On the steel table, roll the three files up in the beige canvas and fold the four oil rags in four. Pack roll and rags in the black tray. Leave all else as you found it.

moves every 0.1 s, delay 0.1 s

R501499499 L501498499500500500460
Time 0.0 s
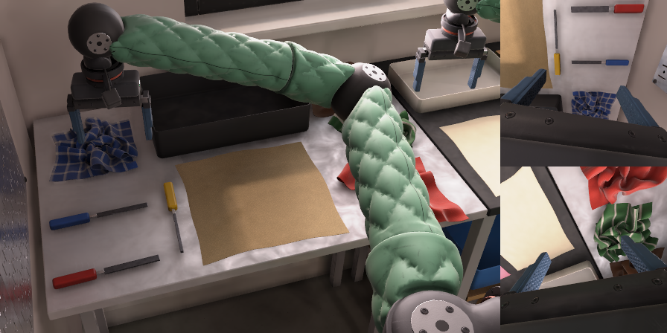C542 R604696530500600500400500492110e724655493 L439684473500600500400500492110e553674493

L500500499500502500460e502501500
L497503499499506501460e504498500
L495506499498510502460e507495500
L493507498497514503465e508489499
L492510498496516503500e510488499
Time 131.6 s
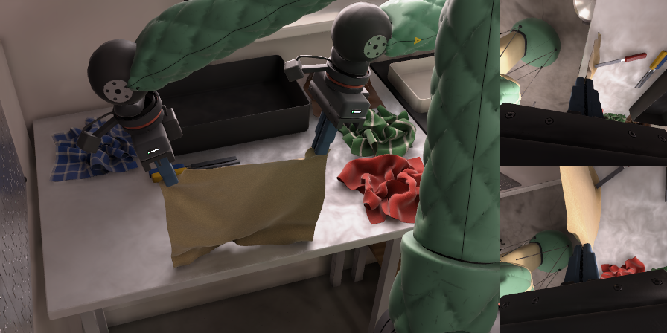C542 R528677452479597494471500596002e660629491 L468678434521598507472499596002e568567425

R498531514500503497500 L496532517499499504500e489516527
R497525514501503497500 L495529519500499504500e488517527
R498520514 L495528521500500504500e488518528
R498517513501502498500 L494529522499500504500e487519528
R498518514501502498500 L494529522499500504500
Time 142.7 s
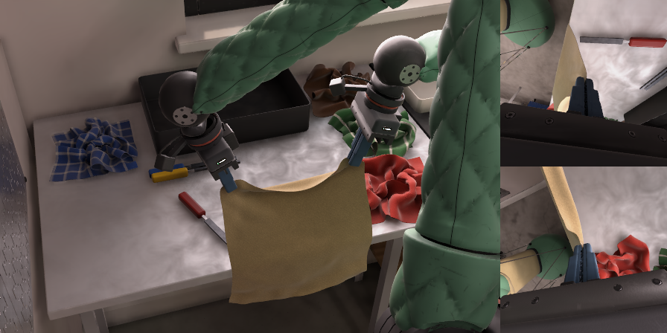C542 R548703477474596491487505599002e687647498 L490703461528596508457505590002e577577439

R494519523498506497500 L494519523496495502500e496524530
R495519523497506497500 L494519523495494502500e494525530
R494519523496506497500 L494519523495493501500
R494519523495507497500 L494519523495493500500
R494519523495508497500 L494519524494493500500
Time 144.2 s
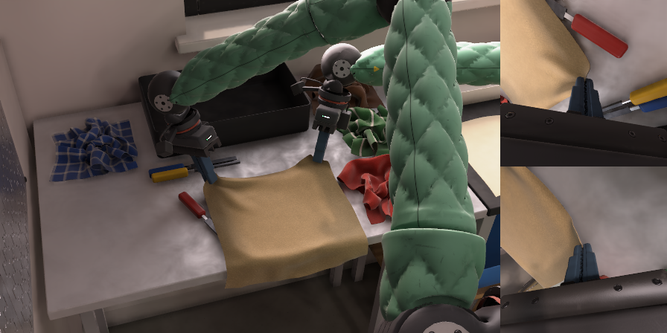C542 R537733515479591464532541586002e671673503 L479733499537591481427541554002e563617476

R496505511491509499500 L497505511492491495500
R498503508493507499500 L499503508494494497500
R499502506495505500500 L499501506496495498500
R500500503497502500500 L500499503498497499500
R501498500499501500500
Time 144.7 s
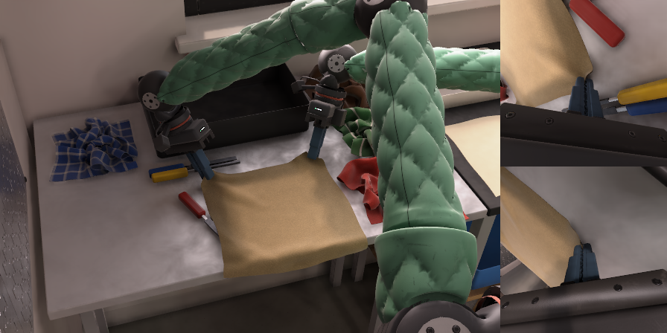C542 R535736520476587456541550576002e669678503 L478736503544587477424550541002e558623479

hold
R501498499
hold
hold
hold
hold
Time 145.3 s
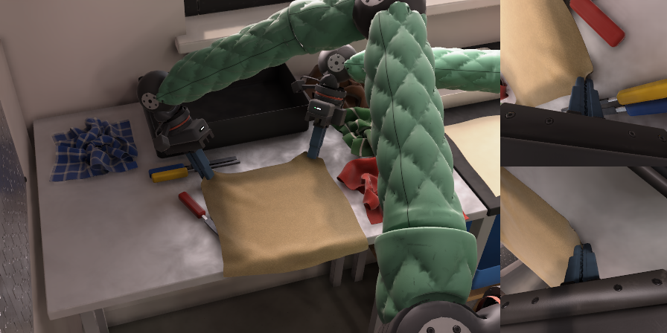C542 R535736520476587456542550576002e669678503 L478736503544587477424550541002e558623479

L501498499500500500520
hold
hold
hold
hold
hold
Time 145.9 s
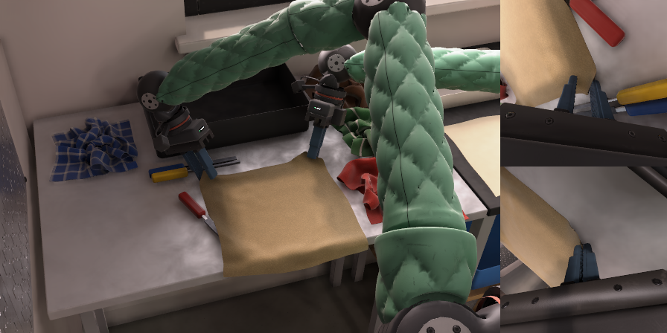C542 R535736520476587456542550576002e669678503 L478736503544587477424550541022e558623479

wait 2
L498491501501500501500
L495485502502500503500
L493482502502501504500e497499499
L493483502501501503500
L496488501501500502500
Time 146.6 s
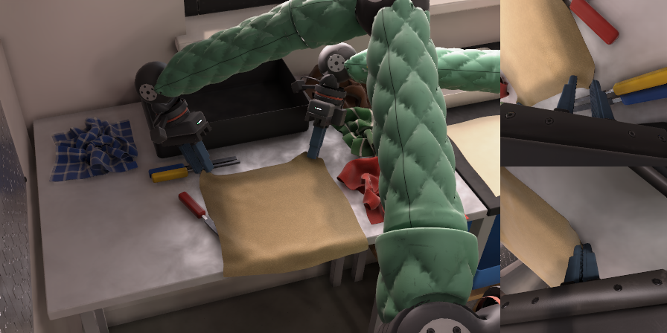C542 R535736520476587456542550576002e669678503 L475730505540589478422546543022e558620478

L499495500
hold
hold
L501497497501504500516
L500495495503508501500
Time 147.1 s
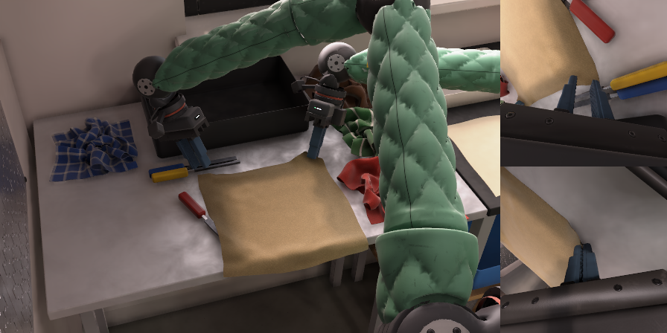C542 R535736520476587456542550576002e669678503 L474729505539589478423545545022e559620477

L500494493505512502500
L499493491507514502500
L499493491507516502500
L498492491507516503500e501493496
L498493491507516503500
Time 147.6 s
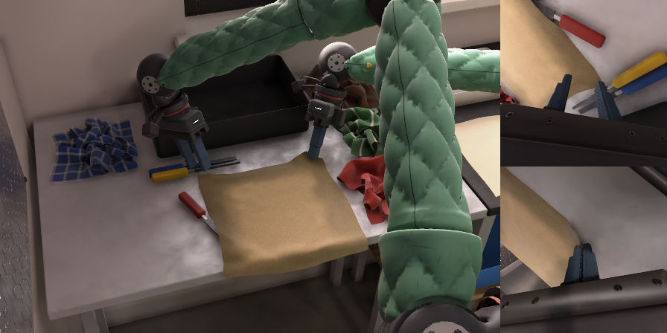C542 R535736520476587456542550576002e669678503 L473726501531593480436536568038e562614474

L498492491507516502500
L499493491507516502500
L499493491507516503500
L499493491507517503500
L499494491507516502500e497491494
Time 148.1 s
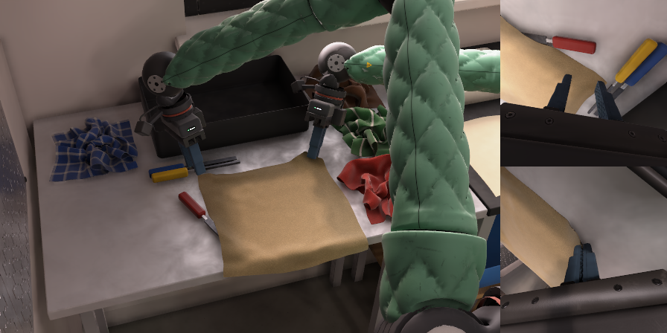C542 R535736520476587456542550576002e669678503 L472723497521597484459523588038e564606468

L499495491506516502500e494490494
L499496491506516502500e495492494
L500496491505517502500e496493495
L501497491505516502500
L501498492505517502500
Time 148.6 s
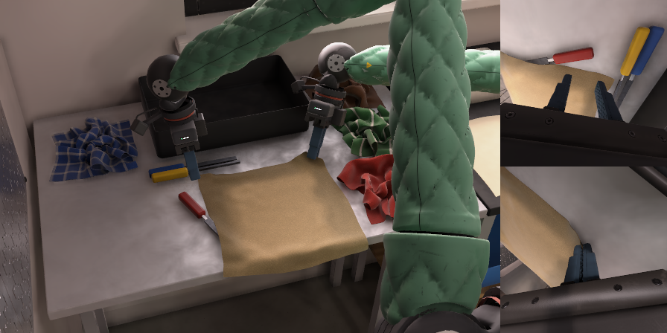C542 R535736520476587456542550576002e668678503 L471722492514598489487513598038e563597462

L501499492505517502500
L500500492504517501500
L501501491504517501500
L501502492503517502500
L502502492503517502500
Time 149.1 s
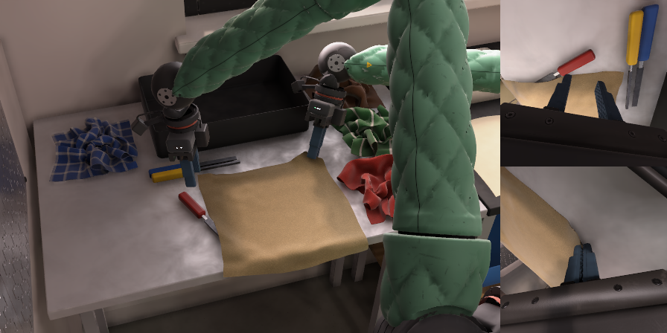C542 R535736520476587456542550576002e668678503 L471724488509599493519505598038e561591456

L503502492503517502500e489496495
L503503492503518501500e487495495
L502504492502517501500e487497497
L502505493502517502500e488499498
L502505493502518502500e495503503
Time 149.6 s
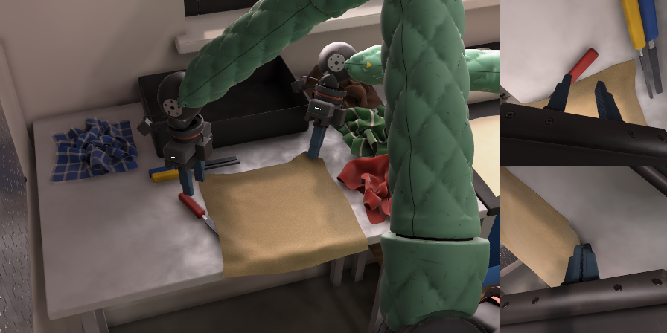C542 R535736520476587456542550576002e668678503 L472727485504600496548502587038e556585450

L503504492502518502500e500506507
L503504492503517502500e496504504
L503504493503517501500
L502503493502515501500
L501503493502513501500
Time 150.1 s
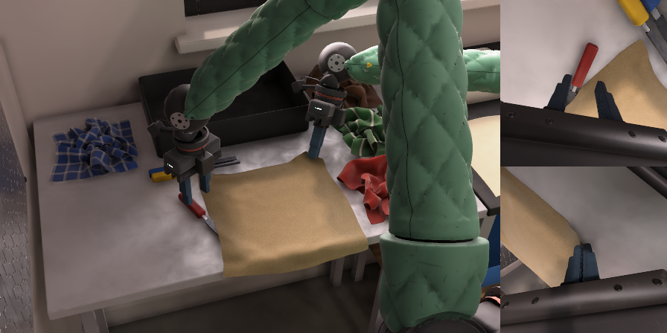C542 R535736520476587456542550576002e668678503 L472730481501600499573500568038e553582447

L502502495501510501500
L502501496501507501500
hold
L501498499500501500500
hold
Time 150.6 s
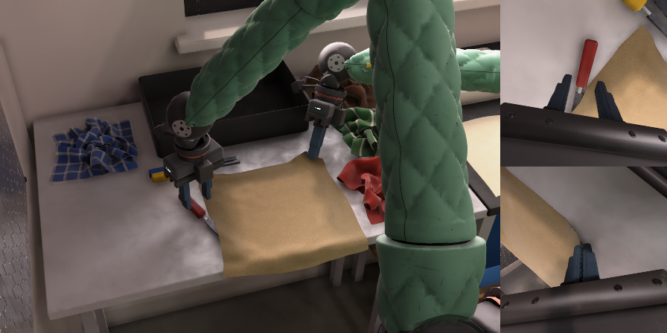C542 R535736520476587456542550576002e669678503 L473731480500600500580500559038e550580444

hold
L499500501500500500494
L497502503
L494504505
L493506506
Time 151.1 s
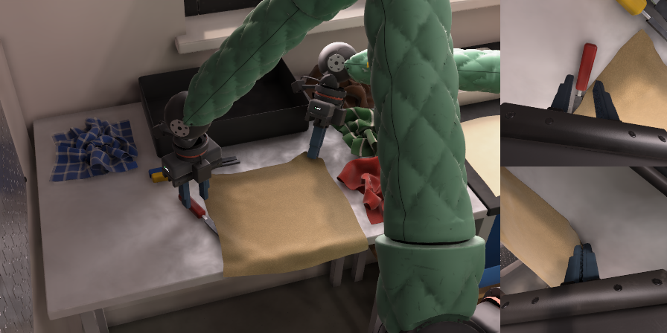C542 R535736520476587456542550576002e668678503 L471732482500600500581500559032e548582446

L495508504
L498508502
L500505500
L501503499
L501501499
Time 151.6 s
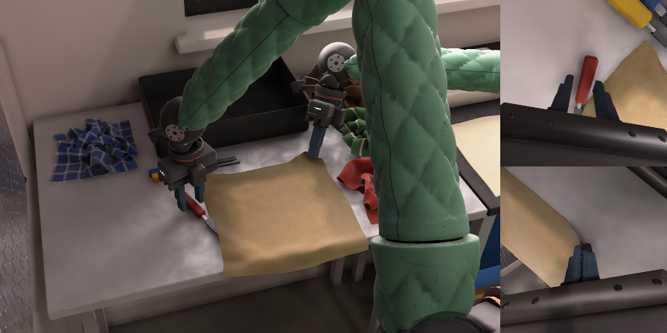C542 R535736520476587456542550576002e669678503 L469737483500600500581500559032e545584449

hold
hold
hold
L501498499500500500468
hold
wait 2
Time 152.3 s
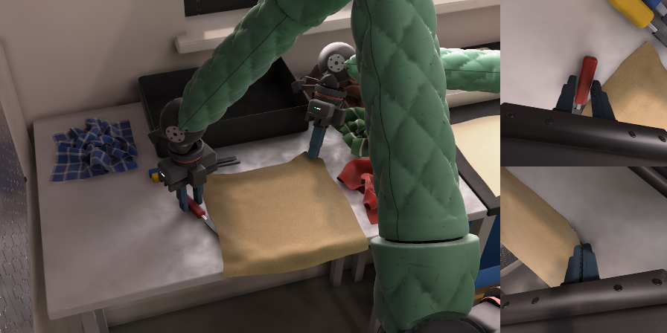C542 R535736520476587456542550576002e669678503 L469737483500600500581500559019e545584449

hold
hold
L495498497500501500500
L488498494500503500500
L481498491500504500500
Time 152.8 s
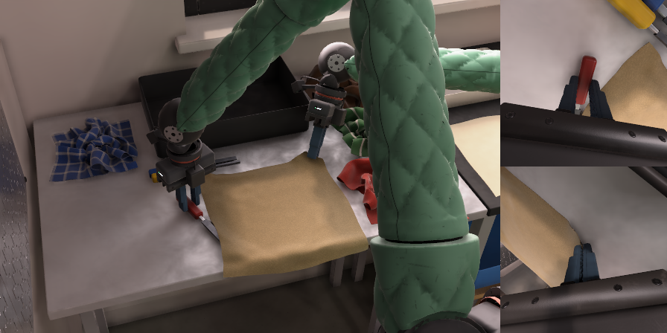C542 R535736520476587456542550576002e669678503 L467737482500600500582500558019e542584448

L476496489500505501500
L475494490
L476490492
L482484497500494500500
L488480502501487500500
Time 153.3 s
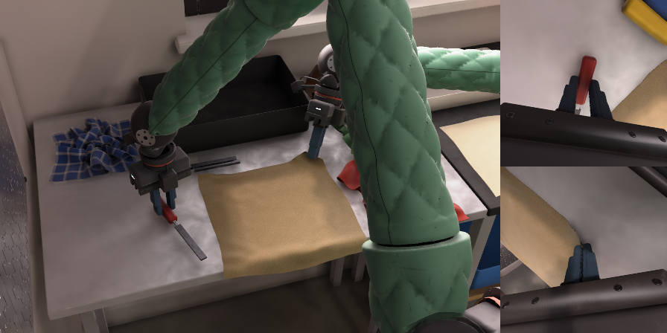C542 R535736520476587456542550576002e669678503 L454733479500600500582500557019e535584446

L496484505500484501500
L500489506500483500500
L501493508500482500500
L501495509500483500500
L503496509500484500500
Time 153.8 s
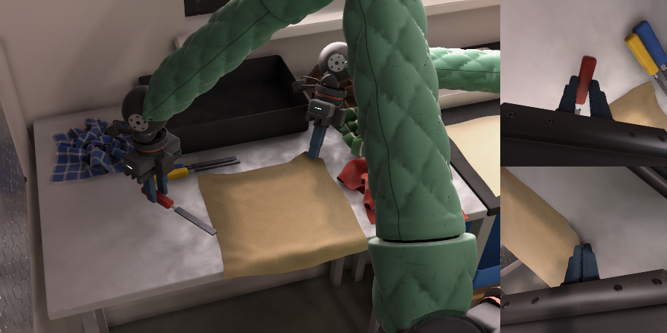C542 R535736520476587456542550576002e669678503 L453729483500600500561500579019e543588452

L504497508500483500500
L504497508500483500500
L504498508500483500500
L504498509500483500500e509518517
L504498509500483500500
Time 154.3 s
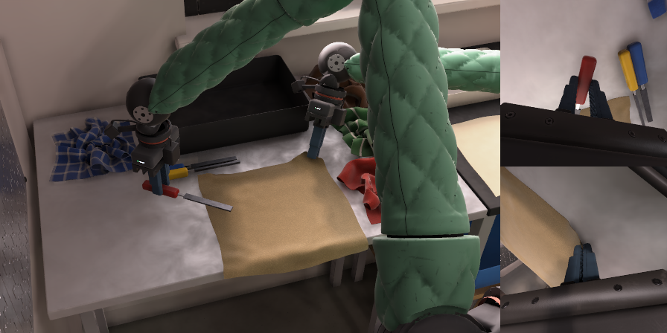C542 R535736520476587456542550576002e669678503 L454728488500600500533500595019e550594459

L504498509501483500500
L505498509500483501500
L505498508500483500500
L504498509500483500500
L503498509500483500500
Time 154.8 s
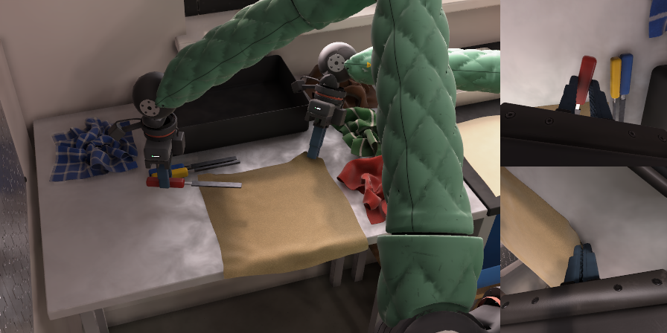C542 R535736520476587456542550576002e669678503 L456728493500600500501500600019e557600464

L504500509500483500500
L505503509501483500500
L505507509500484500500e504521515
L503511507500489500500
L502515504500494500500
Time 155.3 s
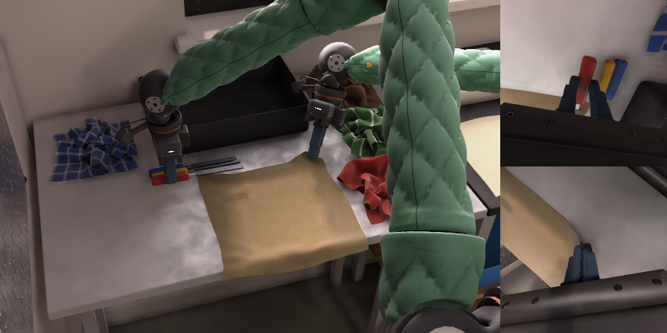C542 R535736520476587456542550576002e669678503 L458732498500600500473500596019e561607469

L502514502
L502510501
L502504499
hold
hold
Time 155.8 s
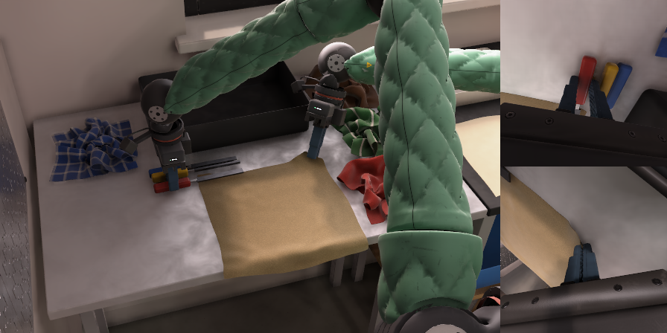C542 R535736520476587456542550576002e669678503 L458737499500600500471500596019e560610471

hold
L501499499500500500510
L501499499500500500504
hold
hold
hold
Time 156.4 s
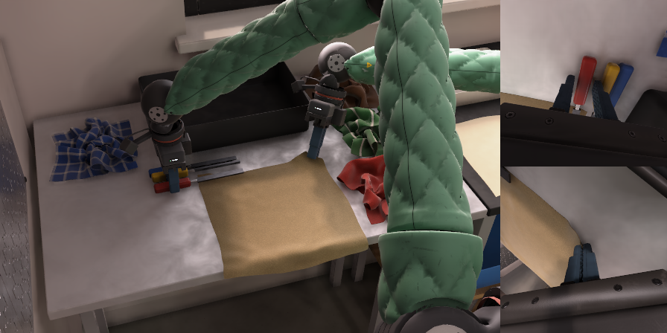C542 R535736520476587456542550576002e669678503 L458737499500600500471500596029e560610471

hold
hold
hold
L501486500
L501477500
L502481499
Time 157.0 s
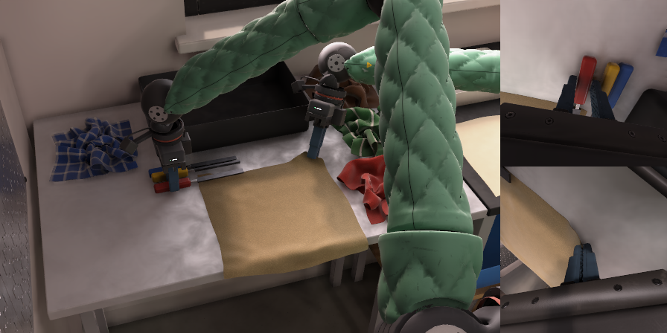C542 R535736520476587456542550576002e669678503 L458734499500600500471500596023e562608470

L501492498500500501500
hold
hold
L502497502500500500540
L503496505500500500540
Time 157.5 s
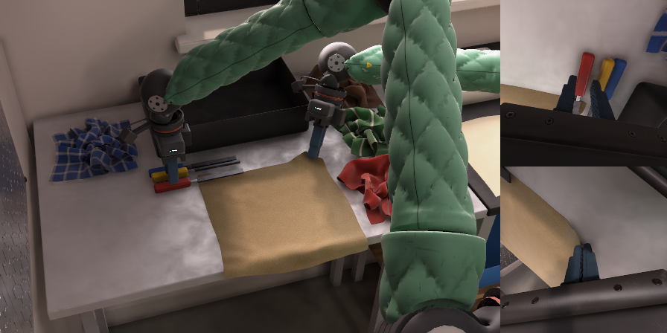C542 R535736520476587456542550576002e668678503 L458731499499600500471500596023e563608470

L504495509500500500540
L504496511500500500540
L504500511500500500525
L503504510e494512508
L501508506e492512508
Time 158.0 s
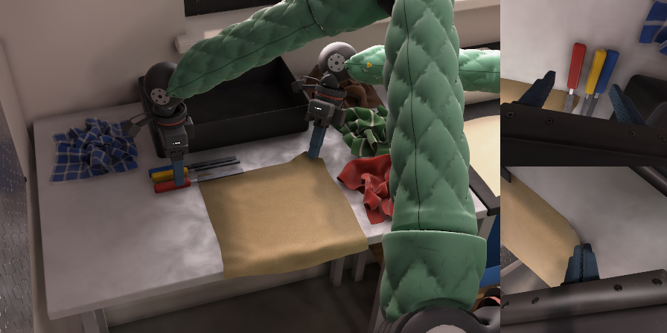C542 R535736520476587456542550576002e668678503 L460731505500600500471500596084e564610471

L500510503e493513509
L501510500e494514510
L502508500e495513509
L502506499e495513508
L501503499e496512507
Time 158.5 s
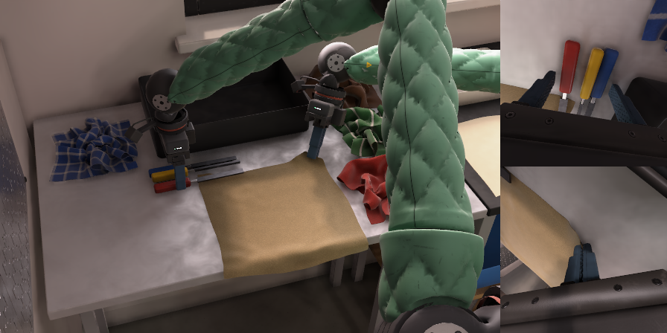C542 R535736520476587456542550576002e669678503 L460737506500600500471500596084e562612473

hold
L501499499
hold
hold
L501498499501500500460
L501498499501500500460
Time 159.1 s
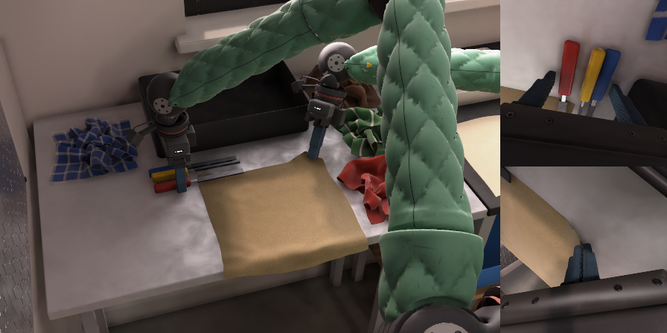C542 R535736520476587456542550576002e669678503 L460738506500600500471500596084e562612473

L500498499500500500460
hold
L501498499
hold
L501498499500500500460
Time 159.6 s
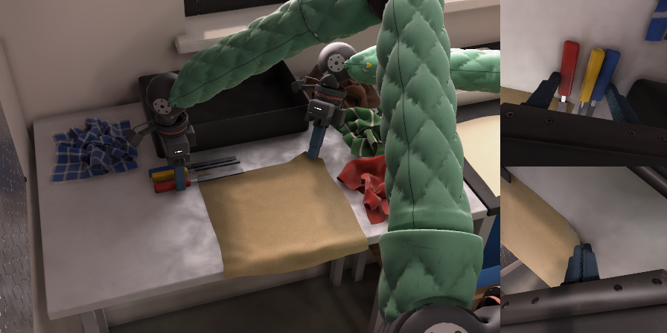C542 R535736520476587456542550576002e669678503 L460738506500600500471500596055e562612473

L501498499500500500460
L501498499500500500460
L501498499500500500460
L501498499500500500460
hold
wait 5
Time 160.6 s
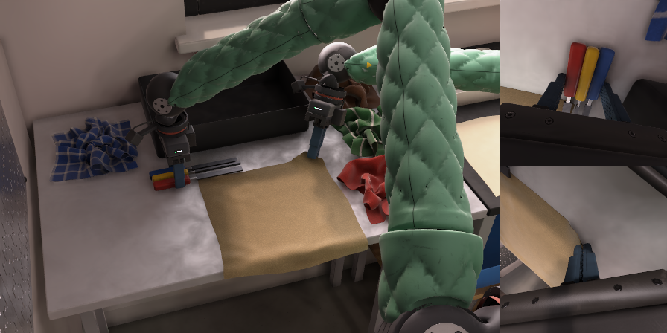C542 R535736520476587456542550576002e669678503 L460738506500600500471500596054e562612473

hold
hold
hold
hold
hold
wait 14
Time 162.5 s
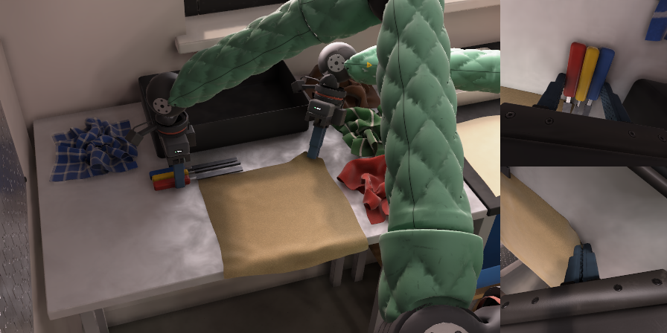C542 R535736520476587456542550576002e669678503 L460738506500600500471500596054e562612473

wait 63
L503491498
L505484496
L511478493
L517478490
L523484487
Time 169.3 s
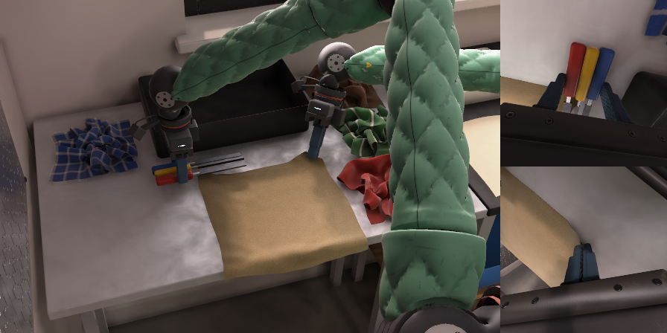C542 R535736520476587456542550576002e669678503 L464731504500600500471500596054e567608470

L526493485
L528498485
L528499485500500500500e519498496
L529499484
L528498484
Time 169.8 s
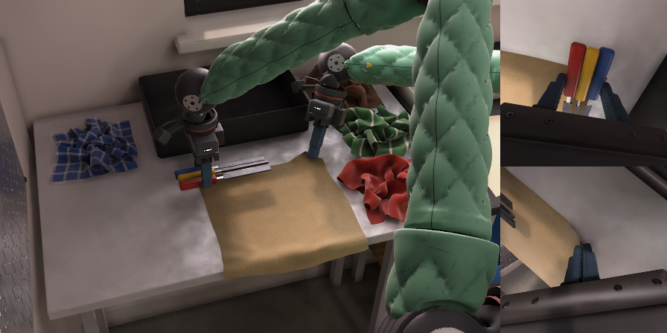C542 R535736520476587456542550576002e668678503 L478730496500600500471500596054e579603465

L529498484e510489489
L528498485e497476481
L528498484e491472478
L528498485e490475479
L528499486e493480482
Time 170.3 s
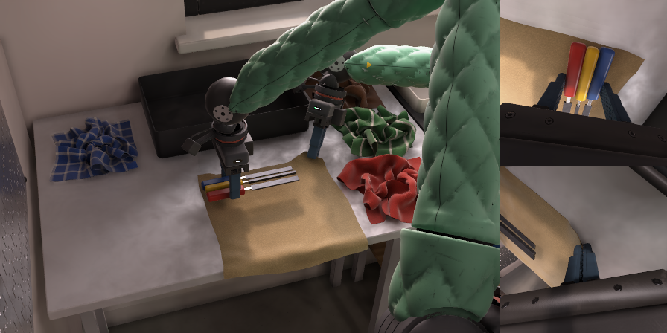C542 R535736520476587456542550576002e668678503 L493730488499600500471500596054e580589452

L527503487e495487488
L521509490
L513514495e502512512
L507514498e502516517
L504510499e499513514
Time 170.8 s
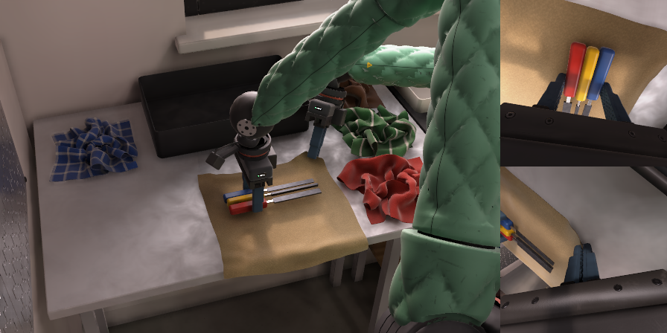C542 R535736520476587456542550576002e668679503 L502736484500600500471500596054e580586449

L502504499e497509510
L501500498e499508508
Le500508508
hold
hold
hold
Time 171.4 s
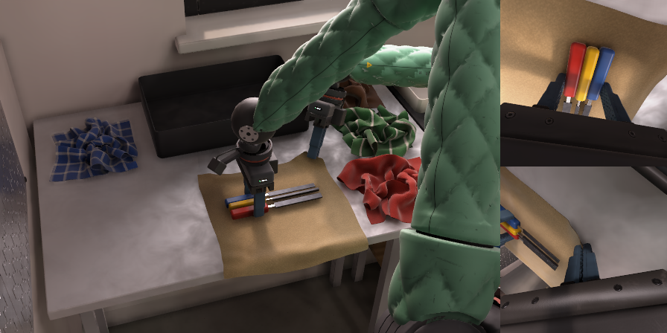C542 R535736520476587456542550576002e668678503 L502738484500600500471500596054e580587450

hold
hold
L501498499501500500510
hold
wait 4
L501491499
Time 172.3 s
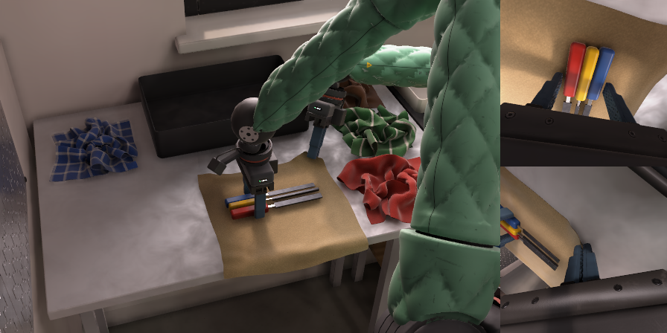C542 R535736520476587456542550576002e668678503 L502738484500600501471499596064e579586450

L500484499499501500500e502499499
L500479499e497493494
L500481499e498495495
L501488499e501502501
Le501506506
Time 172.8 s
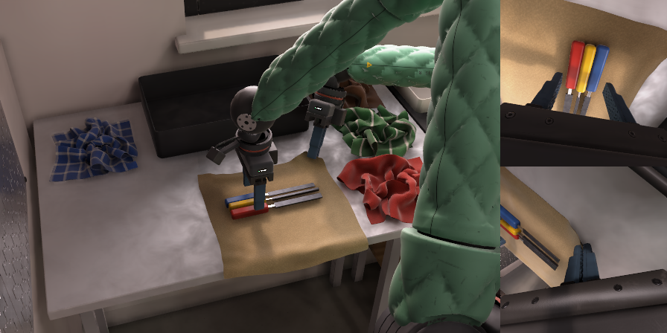C542 R535736520476587456542550576002e668679503 L502730484500600500472500596064e580582444

L501498500
hold
hold
L496498502500496500480
L492497506500491500500
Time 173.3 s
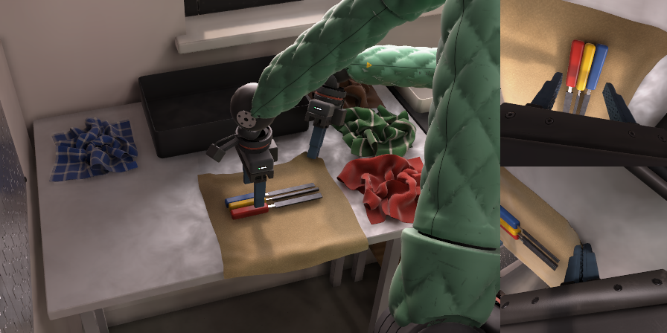C542 R535736520476587456542550576002e668678503 L502730484500600500472500596064e580582445

L487497510500487501500
L485497512500484501500
L483497514500483500500
L483497513500483500500e494520522
L482496513500482500500
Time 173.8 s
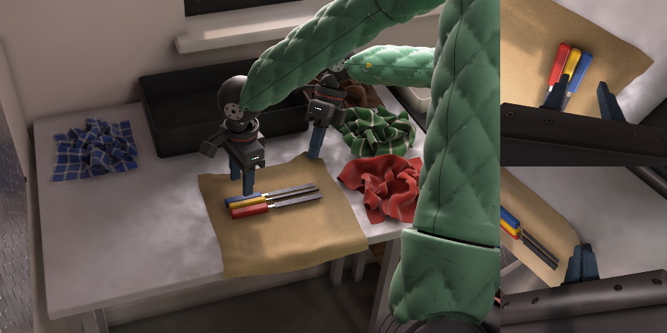C542 R535736520476587456542550576002e668678503 L494729491500600499447501585044e580589453

L482496513501482500500
L483496513501482501500
L482497514500482501500
L482498515500483500500
L481502514500484500500
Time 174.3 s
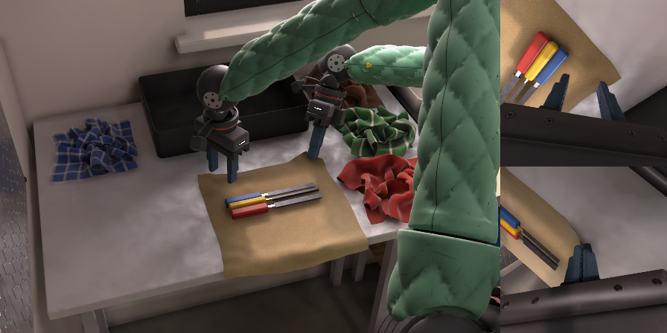C542 R535736520476587456542550576002e668678503 L484728499500600499422500563044e578598461

L482509512500488500500e482523521
L485514510499493499500
L488514506500497499500
L492511503500499499500
L497505501
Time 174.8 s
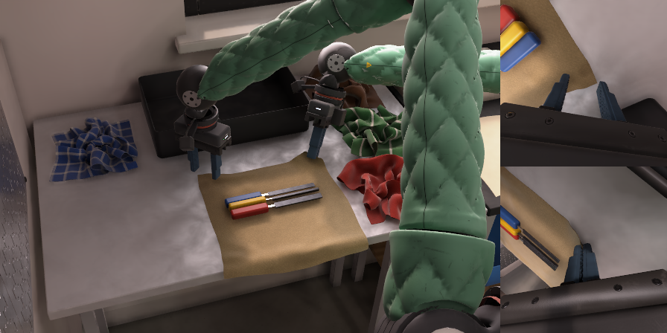C542 R535736520476587456542550576002e668678503 L475735505502600498413502550044e570605468

hold
hold
hold
L502501500
L502504501
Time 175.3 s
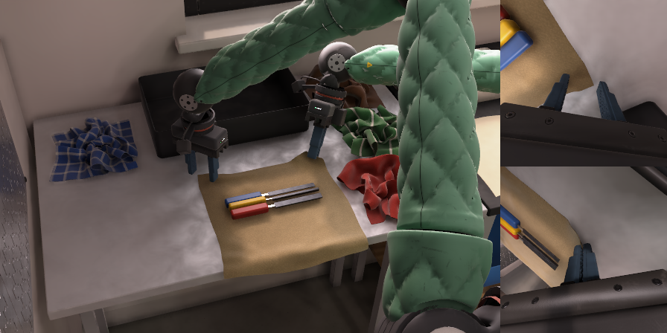C542 R536736520476587456542550576002e668678503 L475736505502600498413503550044e570605468

L503506501
L503505500
L503502499
hold
L501498499
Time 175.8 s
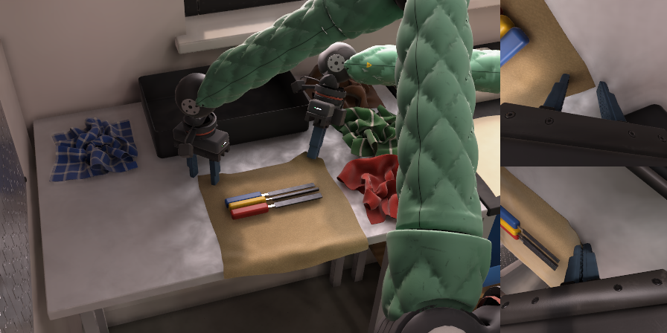C542 R535736520476587456542550576002e668678503 L475739506502600498413503550044e570607469

hold
hold
L501500499
L501501499
L501501499
hold
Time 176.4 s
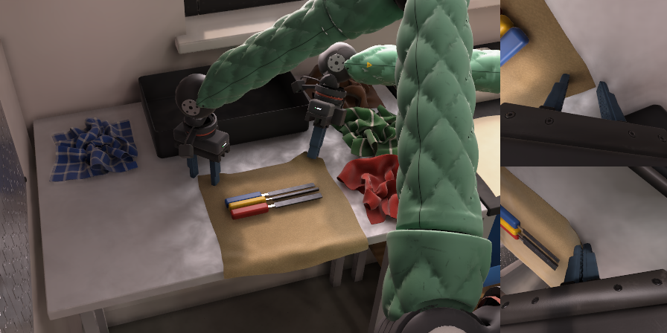C542 R535736520476587456542550576002e668678503 L475739506502600499413502550044e569607469

hold
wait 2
L502501499500500500493
L503501498
L505501497500500500493
L505500496500500500493
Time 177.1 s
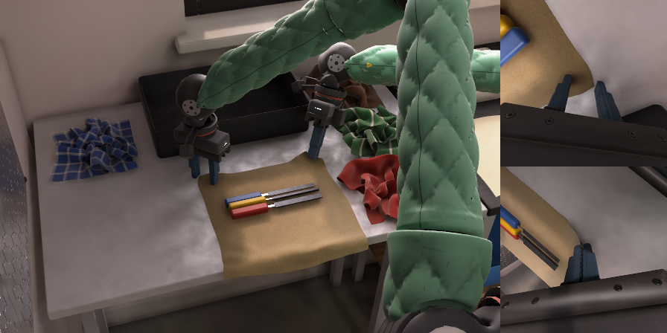C542 R535736520476587456542550576002e668678503 L476739506502600499413502550036e570607469

L505500496
L504501497500500500493
L505501497
L505500497500500500493
L505500497
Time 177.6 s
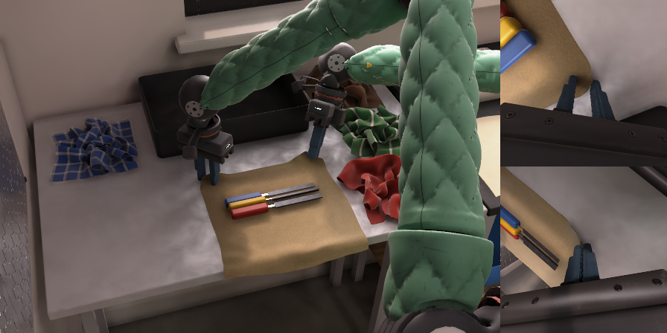C542 R535736520476587456542550576002e668678503 L478739504502600499413503550016e571606468

L504501497500500500494
hold
L502501498500500501497
hold
L502501499500500500497
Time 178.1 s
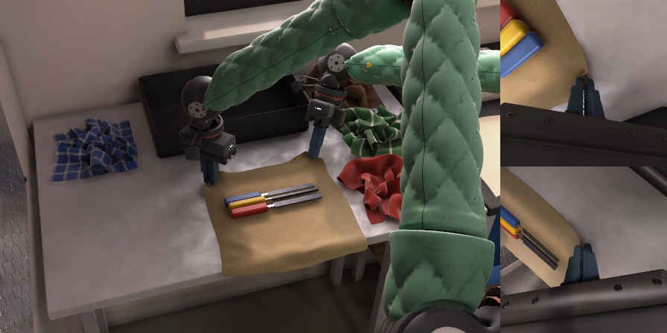C542 R535736520476587456542550576002e668678503 L479739504502600499413502550004e572606468

hold
L501501499
hold
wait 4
R501496498503498501500 L501497498499502499500
R502493497506495501500 L501493497499504497500
